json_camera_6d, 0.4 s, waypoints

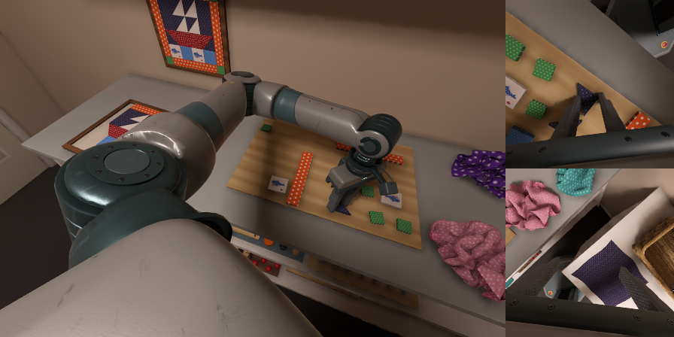R 539 290 157, 0 64 77, 32 73 -61, 128. L 245 102 637, 0 64 77, -92 30 -25, 38. Base. Head 52 50. Camera 582, 0 -64 -77
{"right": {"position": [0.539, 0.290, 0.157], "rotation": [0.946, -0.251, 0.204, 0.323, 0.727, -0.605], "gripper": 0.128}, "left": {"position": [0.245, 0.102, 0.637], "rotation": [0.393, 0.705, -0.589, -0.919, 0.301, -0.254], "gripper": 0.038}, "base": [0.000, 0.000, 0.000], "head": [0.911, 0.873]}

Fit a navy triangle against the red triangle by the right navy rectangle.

{"right": {"position": [0.539, 0.290, 0.157], "rotation": [0.946, -0.251, 0.204, 0.323, 0.727, -0.606], "gripper": 0.128}, "left": {"position": [0.228, 0.078, 0.624], "rotation": [0.417, 0.698, -0.582, -0.909, 0.317, -0.271], "gripper": 0.030}, "base": [0.000, 0.000, 0.000], "head": [0.910, 0.873]}
